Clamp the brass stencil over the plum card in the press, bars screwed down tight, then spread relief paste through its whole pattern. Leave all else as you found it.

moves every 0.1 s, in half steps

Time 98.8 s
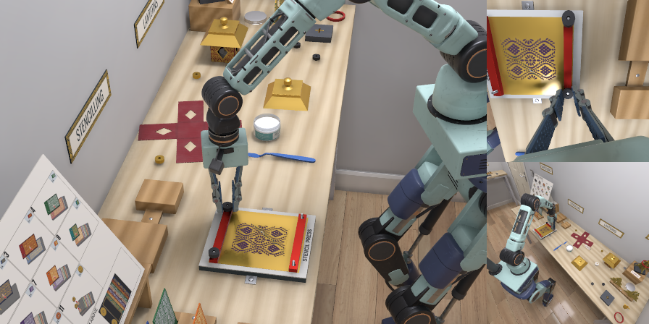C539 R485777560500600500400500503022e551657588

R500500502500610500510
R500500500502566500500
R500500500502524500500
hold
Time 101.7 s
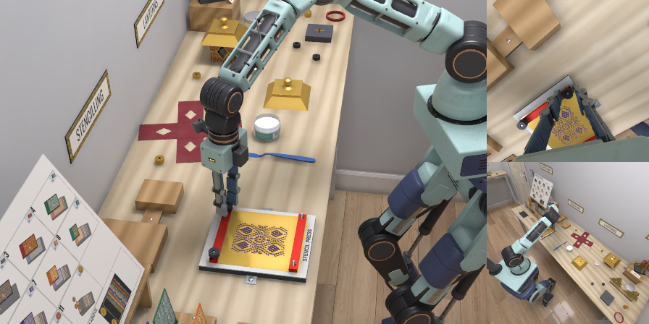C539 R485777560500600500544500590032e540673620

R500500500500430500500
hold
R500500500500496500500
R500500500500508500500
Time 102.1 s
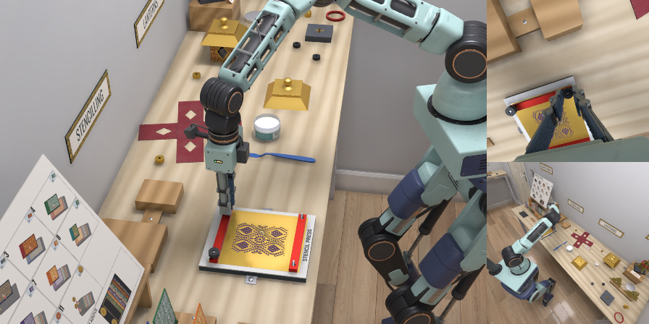C539 R485777560500600500525500597022e539675621

R500500500500550500500e501492494
R500502500500594500500
R500500500500614500500
R500500500500618500500
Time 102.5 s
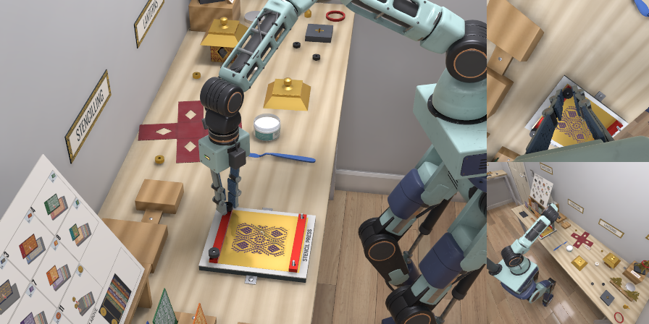C539 R485777560500600499581500559022e540671618

R500500500500618500500e509478475
R500500500500618500500
R500500500500618500500
R500500500500618500500
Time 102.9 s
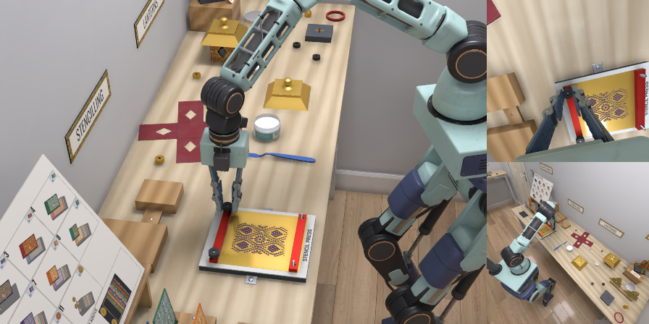C539 R485777560500600499597500474022e543666612

R500500500500618500500e509482471
R500500500500618500500
R500500500500618498500
R500500500500620498500
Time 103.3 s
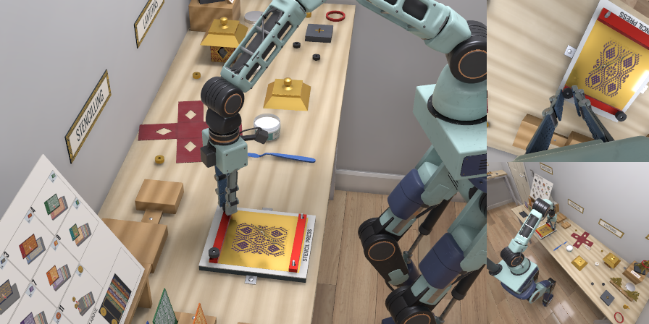C539 R485777560500600500540500408022e545662605

R500500500500618500500
R500500500500616500500e508488469
R500500500500618500500
R500500500500618500500
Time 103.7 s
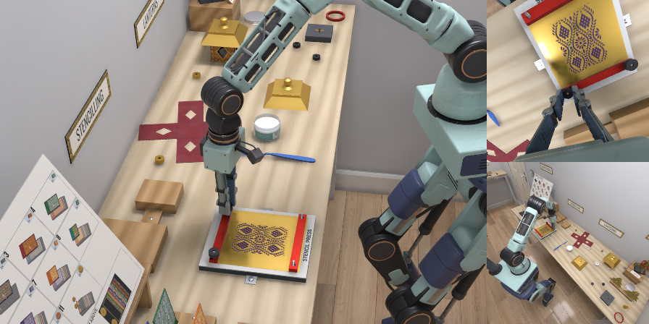C539 R485777560500600499454500411022e547659598

R500500500500618500500
R500500500500618500500e510494467
R500500500500616500500
R500500500500618500500
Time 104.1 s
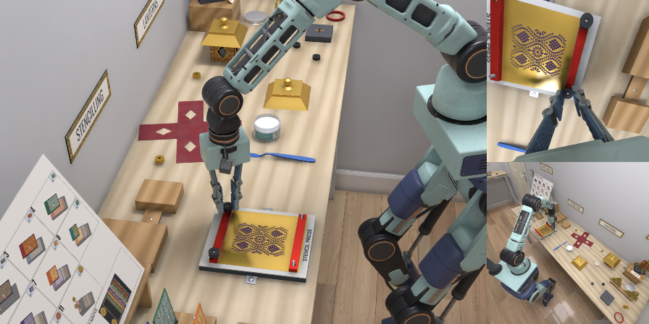C539 R485777560500600499405500469022e550657591

R500500500500618500500
R500500500502608500510
R500500500502568500500
R500500500500522500500
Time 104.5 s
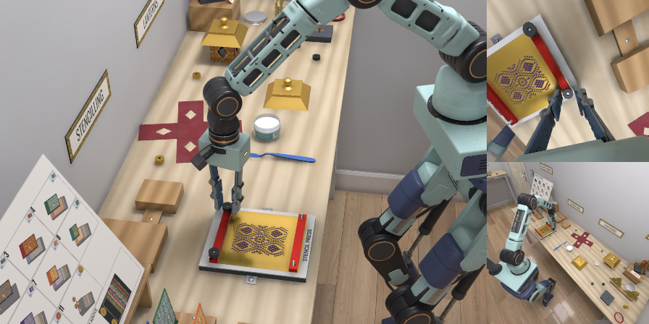C539 R485777560500600500409500542032e552656583

R500500500500504500500
R500500500500492500500e497500508
R500500500500450500500e492500521
R500500502500406500500
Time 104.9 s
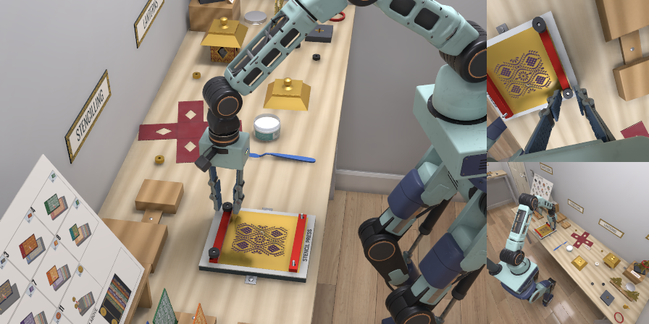C539 R485777560500600500402500519032e552656585

R500500500500386500500
R500500500500384500500
R500500500500382500500e487508540
R500502500500384500500
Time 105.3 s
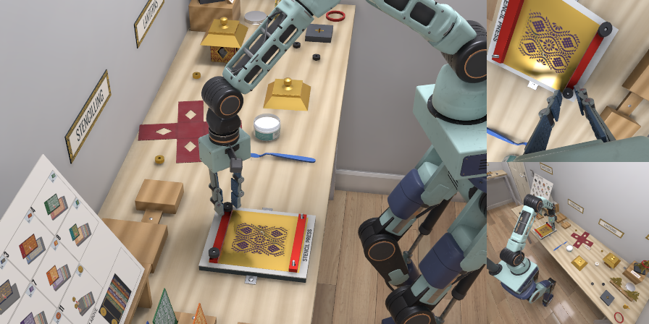C539 R485777560500600500423500436032e549657593

R500502500500384500500
R500500500500384500500
R500500500500384500500
R500500500500382500500e486514538
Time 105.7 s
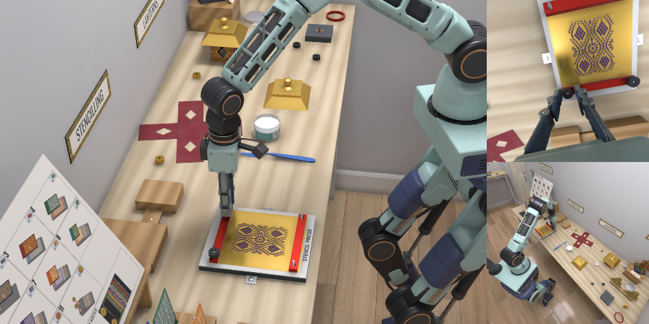C539 R485777560500600500489500401032e547659600

R500500500500384500500
R500500500500384500500
R500500500500384500500
R500500500500386500500e490520533
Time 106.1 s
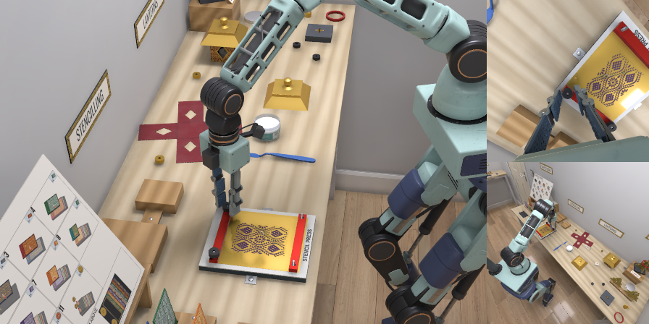C539 R485777560500600500577500436032e544663607

R498500500500384502500
R500502500500384500500
R500500500500382500500e488524532
R500500502502384500500
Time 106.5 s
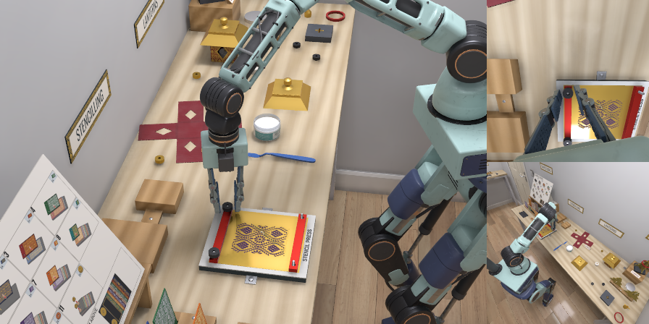C539 R485777560500600500598500519032e542668614

R500500500500386500500
R500502498500384500500e491526527
R500502502500384500500
R500500500500382500500
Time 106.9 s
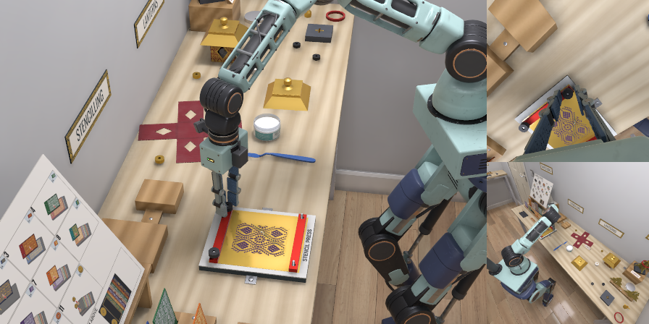C539 R485778560500600500557500582032e539673619

R500500498500382502500e493526523
R500500500500390502478
R500500502500432500500
R502500500500476500500
